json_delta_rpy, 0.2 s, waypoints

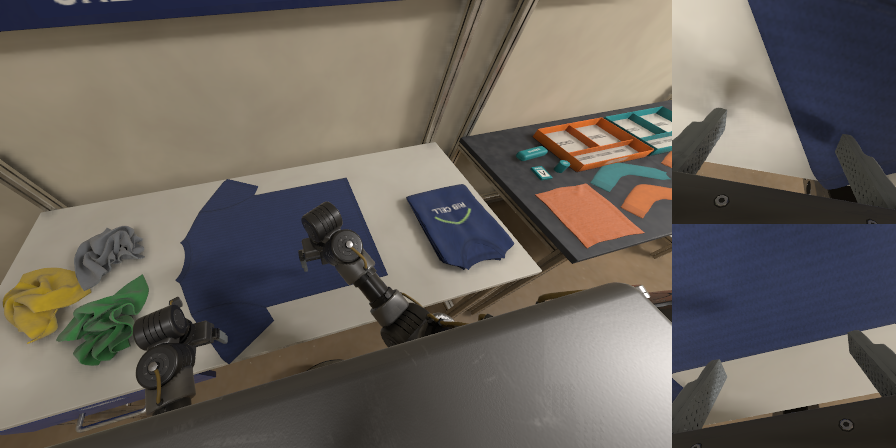R 450 -69 940, 0 0 -100, 0 -100 0, 110. L 333 314 844, 0 0 -100, 0 -100 0, 99. Base. Head -14 54. Camera 121 -18 1601, 57 -14 -81, -25 -97 0

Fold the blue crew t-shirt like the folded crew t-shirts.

{"right": {"position": {"x": -1.9, "y": -15.4, "z": -0.6}, "rotation": {"roll": -0.2, "pitch": -0.7, "yaw": 0.0}, "grip": 0.64}, "left": {"position": {"x": -2.4, "y": -3.0, "z": 2.5}, "rotation": {"roll": 0.0, "pitch": -0.8, "yaw": 0.0}, "grip": 0.54}}
